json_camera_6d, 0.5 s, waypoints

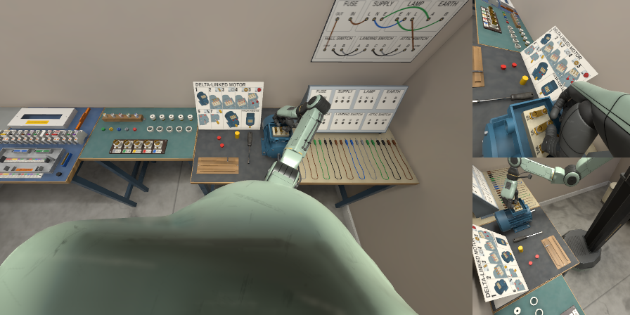R 248 -165 919, 2 51 86, -61 -68 41, 4, tips 21 39 128, 25 72 130, 8 53 91, -14 49 81. Base. Camera 914, 0 -48 -88
{"arm": {"position": [0.248, -0.165, 0.919], "rotation": [-0.791, 0.537, -0.295, -0.612, -0.676, 0.411], "gripper": 0.004, "thumb": [0.021, 0.039, 0.128], "index": [0.025, 0.072, 0.130], "middle": [0.008, 0.053, 0.091], "ring": [-0.014, 0.049, 0.081]}, "base": [0.000, 0.000, 0.000]}

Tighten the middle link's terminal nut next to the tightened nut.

{"arm": {"position": [0.248, -0.165, 0.919], "rotation": [-0.791, 0.537, -0.294, -0.612, -0.676, 0.410], "gripper": 0.000, "thumb": [0.014, 0.050, 0.128], "index": [0.032, 0.062, 0.130], "middle": [0.008, 0.053, 0.090], "ring": [-0.014, 0.049, 0.081]}, "base": [0.000, 0.000, 0.000]}
